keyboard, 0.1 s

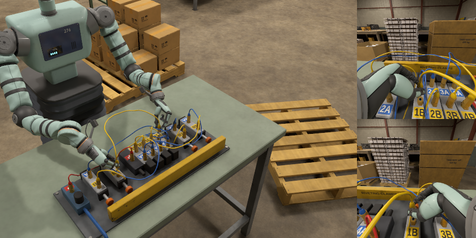R -213 916 865, 64 72 28, 41 0 -91, 4, tips 13 27 104, 15 48 106, 5 38 53. L -63 918 1084, -28 72 -63, -92 -1 40, 2, tips 13 -30 104, 14 -51 106, 6 -38 53. Base. Camera 1036, 1 63 78, 100 -2 0

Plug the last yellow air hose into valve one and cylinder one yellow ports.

R> x4 L> k1 x2
